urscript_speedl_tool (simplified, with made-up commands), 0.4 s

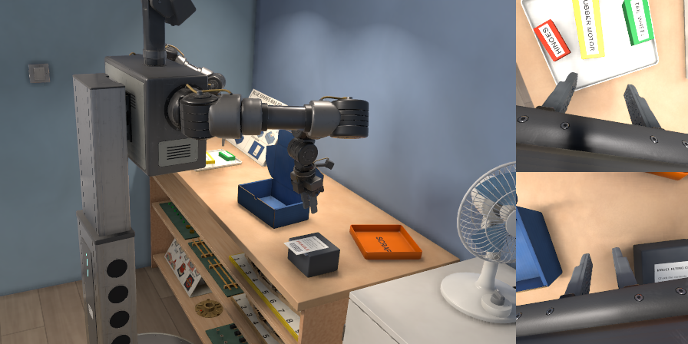R 211 698 1501, 22 97 14, 54 0 -84, 30. L -153 708 2140, 0 95 30, 100 -2 4, 68. Base. Camera 1629, 2 36 93, 100 -6 0

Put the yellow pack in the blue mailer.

right: speedl(in_tool([0.000, 0.000, 0.000, 0.00, 0.00, 0.00]), a=5)
right: rq_move(185)
left: speedl(in_tool([0.174, -0.076, 0.096, 0.22, -0.07, -0.64]), a=5)
left: rq_move(97)
set_base([0.000, 0.000, 0.000])
